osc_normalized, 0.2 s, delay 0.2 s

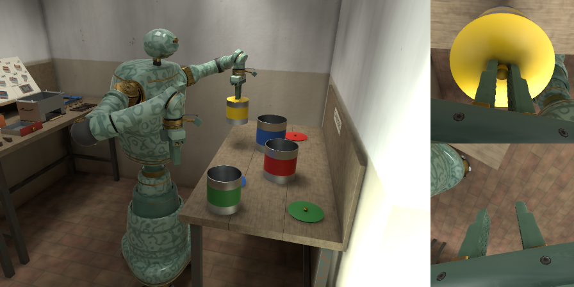R 384 -375 1066, 1 0 -100, 77 -64 0, 33. L 341 355 1116, 1 1 -100, -1 -100 -1, 14. Base. Camera 908 -1187 1537, -38 84 -39, 91 42 1

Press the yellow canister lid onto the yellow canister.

[0.000, 0.000, 0.000, 0.000, 0.000, 0.000, 0.41, -0.031, -0.103, 0.070, -0.006, -0.008, 0.003, 1.00, 0.000, 0.000, 0.000]
